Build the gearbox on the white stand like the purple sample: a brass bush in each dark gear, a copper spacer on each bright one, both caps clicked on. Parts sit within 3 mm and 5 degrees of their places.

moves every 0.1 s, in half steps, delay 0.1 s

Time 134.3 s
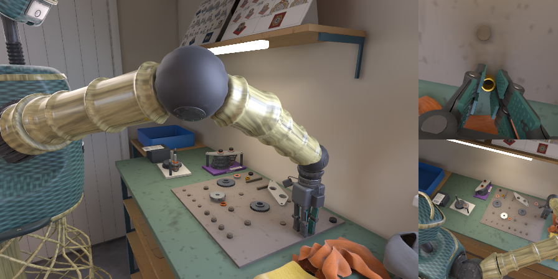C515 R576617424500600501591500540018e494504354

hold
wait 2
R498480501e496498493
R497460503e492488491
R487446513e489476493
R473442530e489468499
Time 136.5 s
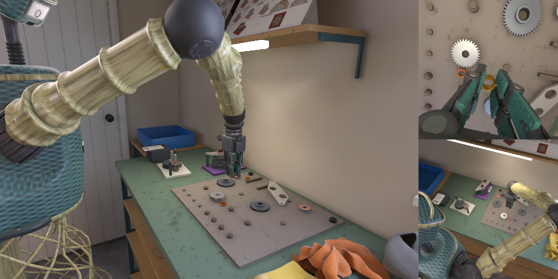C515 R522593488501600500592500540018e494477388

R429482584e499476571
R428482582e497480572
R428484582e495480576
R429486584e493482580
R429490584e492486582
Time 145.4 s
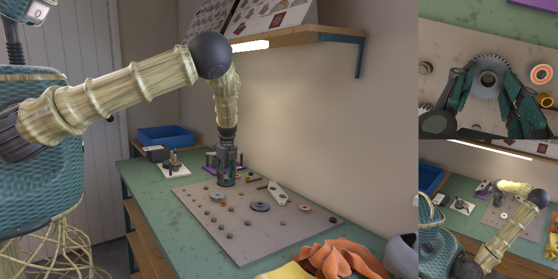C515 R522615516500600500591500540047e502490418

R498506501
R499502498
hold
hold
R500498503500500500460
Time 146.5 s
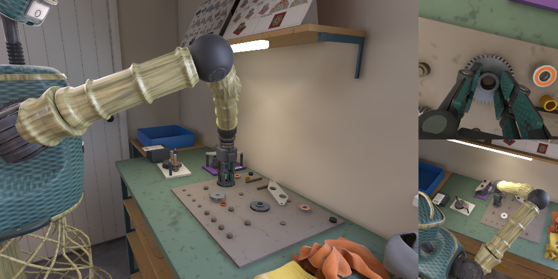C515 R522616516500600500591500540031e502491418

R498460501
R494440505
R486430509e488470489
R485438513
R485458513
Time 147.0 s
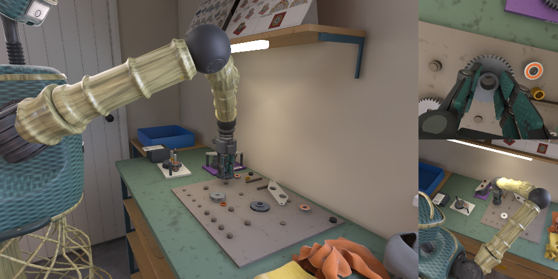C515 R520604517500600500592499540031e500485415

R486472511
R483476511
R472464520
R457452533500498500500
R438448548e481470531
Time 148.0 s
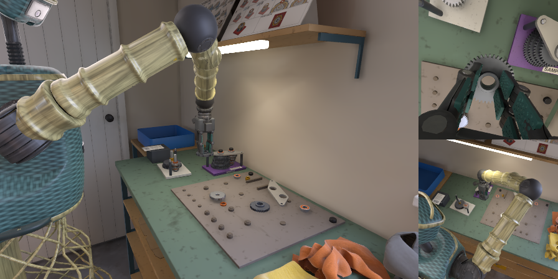C515 R493586538501600500591500541031e491471433

R412498567501498502500
R413496564e475494570
R414496563e472496570
R415498564500498500500e469498572
R422498559
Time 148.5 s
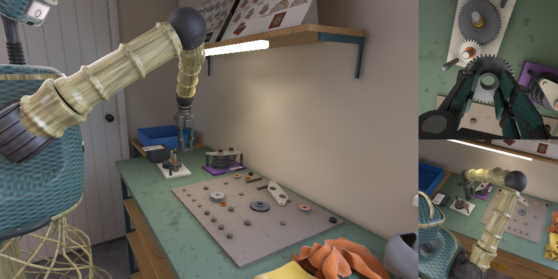C515 R469586555500600500591500542031e482469454

R432498550
R448504537
R460512527
R479518515e499516521
R494518505e508516509
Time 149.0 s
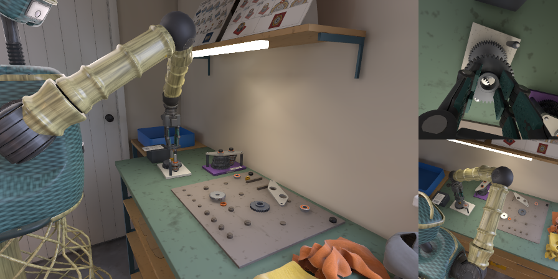C515 R454588567501600500590500543031e477470466

R500512500e505508503
Re501502502
hold
R500496500
R500500500
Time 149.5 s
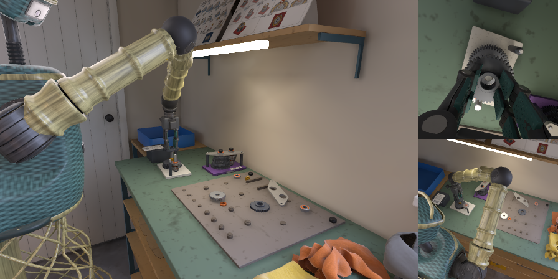C515 R453591567500600500590500543031e477471467

R500514500
R498528501
R498538501
R500540500
R499530498
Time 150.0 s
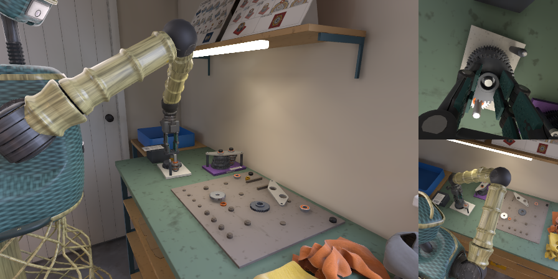C515 R454597567500600500590500543031e478474469

R499518498
R499508498
R500506500
R500510500
R500516500
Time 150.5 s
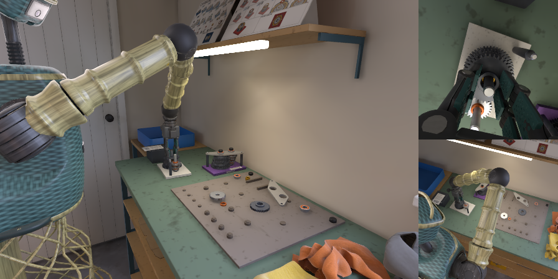C515 R454603567500600500590500543031e478477472

R500514500e507516502
R498508501e507514499
Re503504500
hold
hold
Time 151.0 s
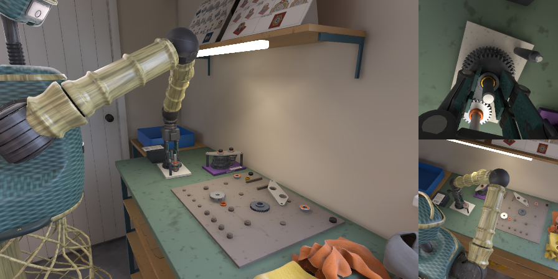C515 R454606567501600500590499543031e479479472

hold
R499502498501498502510
hold
R500502500500500500500
hold
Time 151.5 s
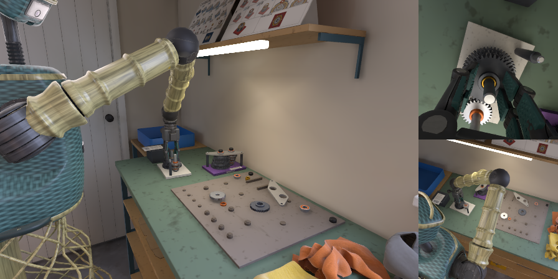C515 R453606567500600500590500544041e479479472

R500498500
R500478500
R502454499
R502434499
R502426496500500500535
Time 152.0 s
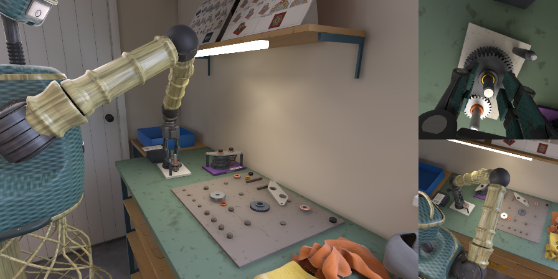C515 R454599567500600500590500544041e478474469

R510442481e505474462
R524466463
R541486440
R552496424e527490426
R556500413e530494416
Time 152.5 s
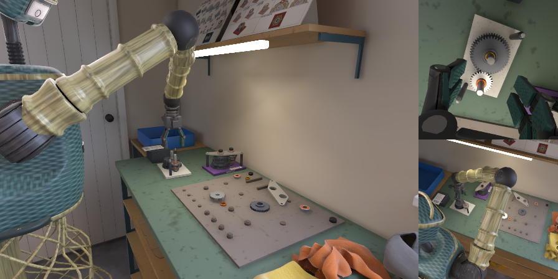C515 R459588559500600501590500543076e480468458

R556502410498502501500e527494413
R557504412e526496414
R558504413e523498414
R560502412499502498500e519498412
R557502412e515500410
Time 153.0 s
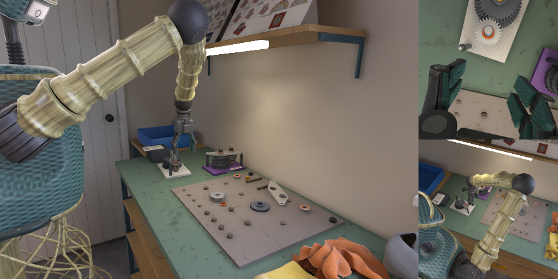C515 R476589533500600501590500543076e489467429

R557506412e513504412
R556510413e511508416
R556516413e510512417
R557522415499502498500e508516421
R555530416e509520426
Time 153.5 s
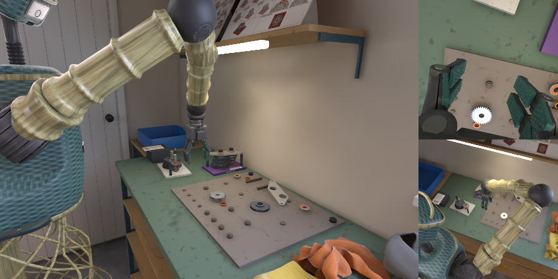C515 R492592508500600501591500542076e492470405

R555534419e508524431
R550536423e506526435
R547536428e504524442
R539530440499502498500e503520453
R532524453
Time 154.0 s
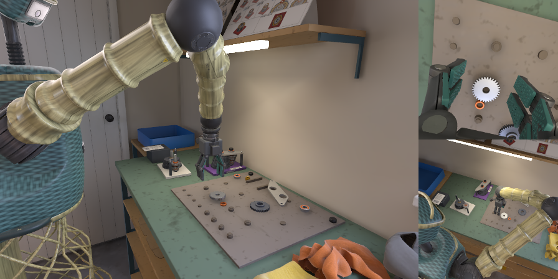C515 R506601487500600500591500541076e494477387

R522516469
R512510480
R505504491
hold
hold
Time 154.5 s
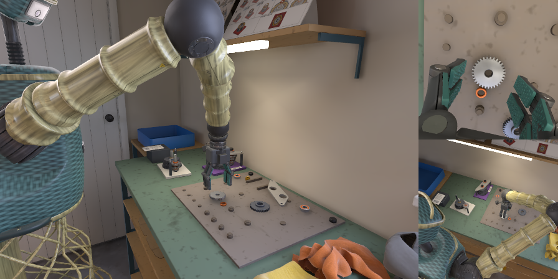C515 R511605480500600500591500540076e494478383

hold
hold
R498516501
R498532501
R500540503e513524510
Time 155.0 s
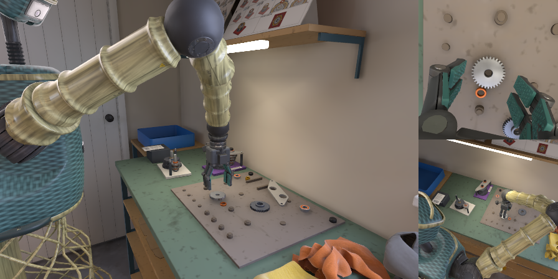C515 R510607480500600500591500540076e495479385

R501538502e513524510
R499532498
R498522501
R498512501
R498506501
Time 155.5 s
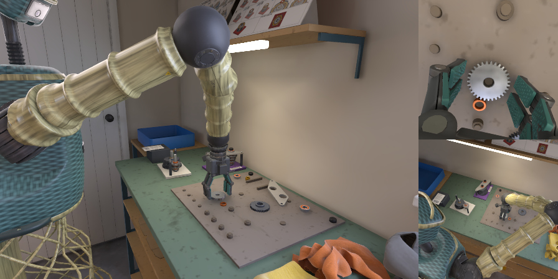C515 R511616481500600500591500541076e497483387

R500502500
hold
R498498501501500502460
R498498501501500502460
R500500500500500500460
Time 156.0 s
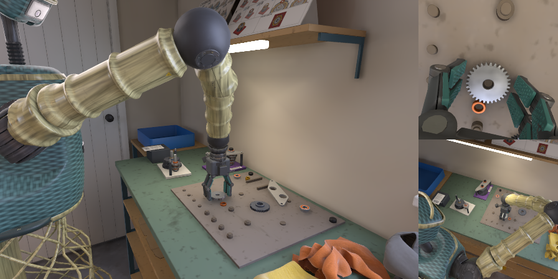C515 R510616481500600500591500541072e497484387

R500500500500500500490
R500500500500500500490
R500500500500500500490
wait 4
R500482500
R497462503
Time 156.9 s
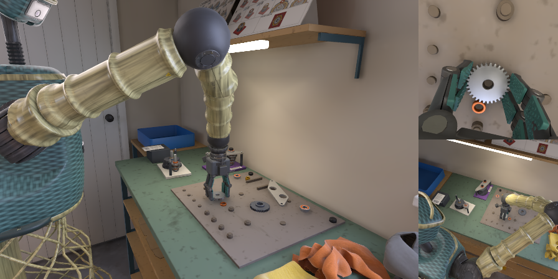C515 R511616480500600500591500540059e497483386

R489442515e485472494
R478430531e484468505
R463436553e488466533
R449450573e493466558
R443458583e494468572
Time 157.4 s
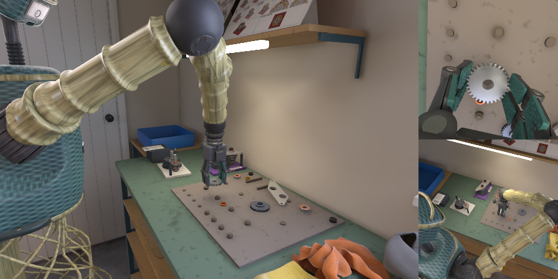C515 R504600489500600500591500540059e493474392

R442458584e491472572
R442460584e490476573
R440466585e490478576
R439474586e489482581
R439482586e487486585
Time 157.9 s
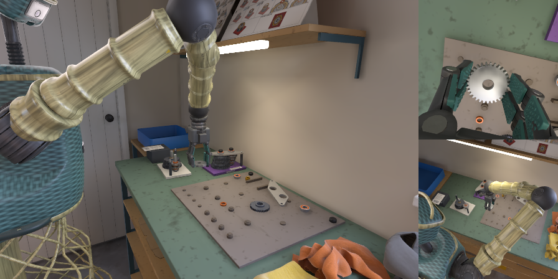C515 R490591510500600500592500540059e491468409

R437488588e487492588
R437492588e485496590
R437496588e482500592
R439498586500500500500e480502589
R444500580e479504582
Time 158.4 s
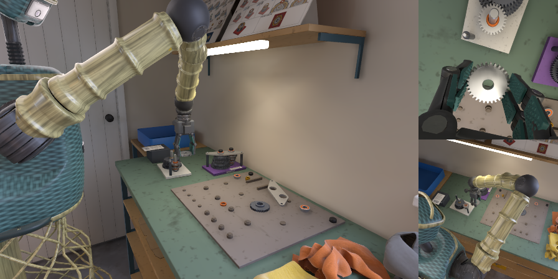C515 R473588534500600500592500540059e487466434

R452500571e480506571
R462506554
R474514537
R485520520
R495520507
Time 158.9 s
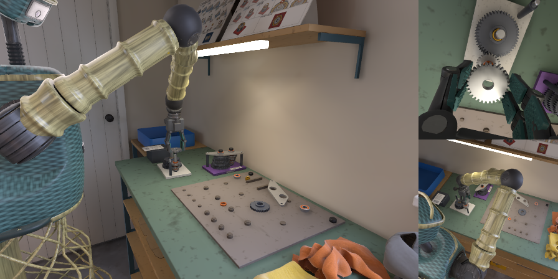C515 R460591552500600500592500540059e481468454

R500512500
hold
hold
R497502500501500502500
R497506500503500500500
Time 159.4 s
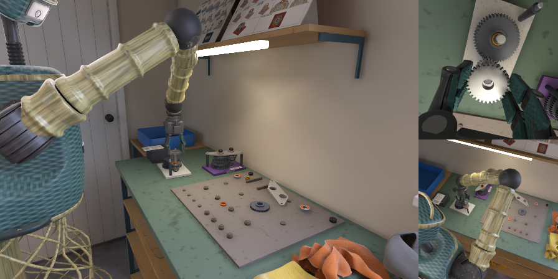C515 R460593552500600500592500540059e482469455

R500508500503500500500
R500506500
R500506500
R500506500
hold
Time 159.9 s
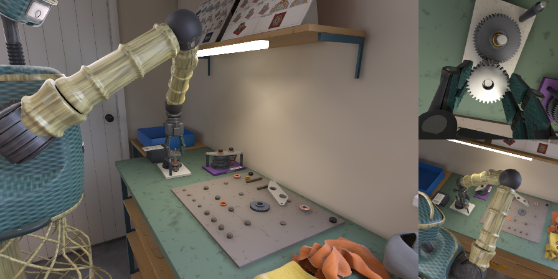C515 R460596552500600502592500540059e482470455

hold
hold
R500514500e505512506
R498532501e507520512
R498536501
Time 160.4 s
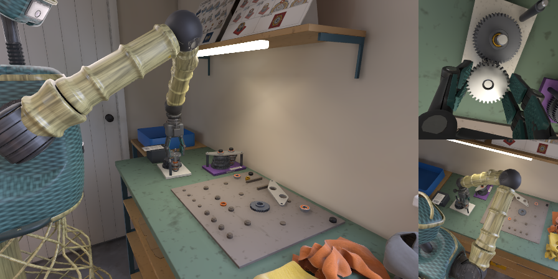C515 R460598552500600501592500540059e483472456

R500528500
R499518498
R497510500
hold
hold
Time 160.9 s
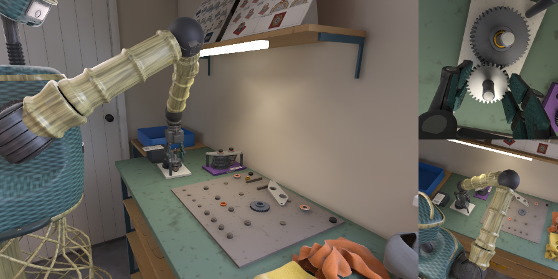C515 R460604552500600501592499540059e483474458

R500502500500500500514
hold
hold
hold
R500486500
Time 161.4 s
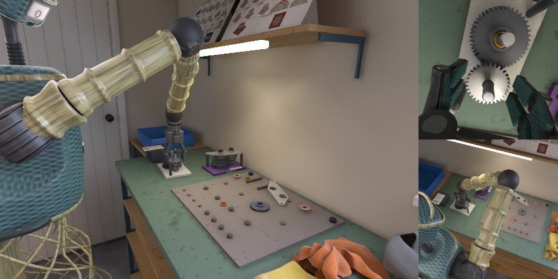C515 R460604552500600501591499540073e483474459

R500466500
R500446500e498478476
R499432498e499474470
R507440486500500500464
R518460472
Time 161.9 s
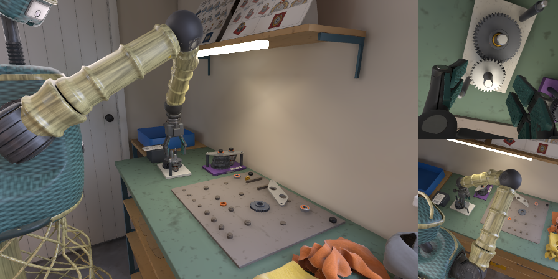C515 R460592552500600502591499540073e482467451

R532480451
R547494431e520496427
R555500419e524502416
R557504415e521502415
R554504414e518502415
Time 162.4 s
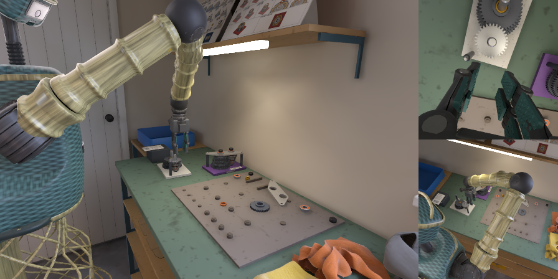C515 R472588535500600502592499540037e487465431

R555504416497500500500e516504415
R555506416e512506417
R555510416e510508417
R555514416e508512418
R555518416e508516421
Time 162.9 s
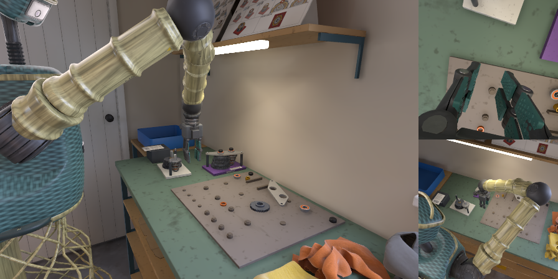C515 R487590511500600501592500540037e491468407

R554524417e506518425
R553530420e506522428
R553532420e505526431
R553532420e503526431
R550532423e499526436
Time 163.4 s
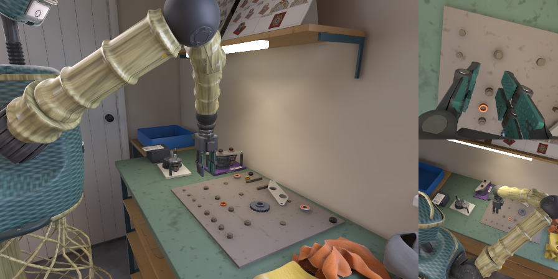C515 R502598489499600501592500540037e493475386

R547530425e497524440
R542524435e497522448
R535520448e497518458
R524516463e498514473
R517510476497500497500e499508483
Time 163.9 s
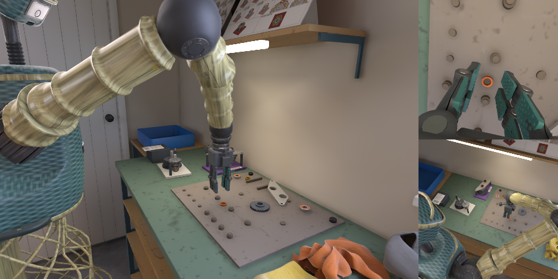C515 R513605472499600501592500540037e492480374

R510504487
hold
R500500500
hold
hold
